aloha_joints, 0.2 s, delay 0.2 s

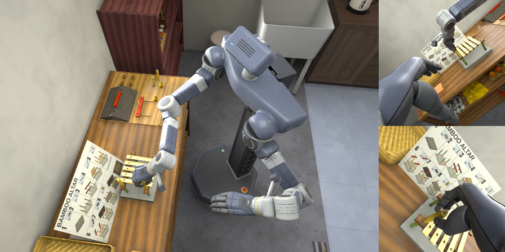R joints -22 78 -66 45 27 -90 75, 592 139 221, 2 -4 -100, 97 -25 3, 9, tips 15 34 124, 24 58 125, 6 58 125, -11 43 56, -22 42 51. L joints 100 70 -38 101 113 -104 -31, 312 409 395, 19 -15 -97, -77 60 -24, 96, tips 15 12 123, 21 -106 124, 4 -106 125, -13 -107 122, -28 -104 102. Torso joints 624. Base. Camera 550 594 1374, -20 -49 -85, -92 38 0
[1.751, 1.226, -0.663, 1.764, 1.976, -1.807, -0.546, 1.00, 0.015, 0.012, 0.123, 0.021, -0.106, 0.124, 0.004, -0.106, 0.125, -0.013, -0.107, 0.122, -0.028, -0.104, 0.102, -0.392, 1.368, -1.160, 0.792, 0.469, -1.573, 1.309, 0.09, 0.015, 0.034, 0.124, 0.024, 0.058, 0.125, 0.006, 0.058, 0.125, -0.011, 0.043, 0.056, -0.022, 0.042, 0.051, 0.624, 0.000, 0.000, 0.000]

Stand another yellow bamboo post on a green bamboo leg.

[1.752, 1.226, -0.663, 1.765, 1.977, -1.807, -0.545, 1.00, 0.015, 0.012, 0.123, 0.021, -0.106, 0.124, 0.004, -0.106, 0.125, -0.013, -0.107, 0.122, -0.028, -0.104, 0.102, -0.391, 1.372, -1.157, 0.799, 0.471, -1.582, 1.308, 0.14, 0.015, 0.031, 0.124, 0.024, 0.060, 0.125, 0.006, 0.060, 0.125, -0.010, 0.043, 0.056, -0.022, 0.042, 0.051, 0.624, 0.000, 0.000, 0.000]
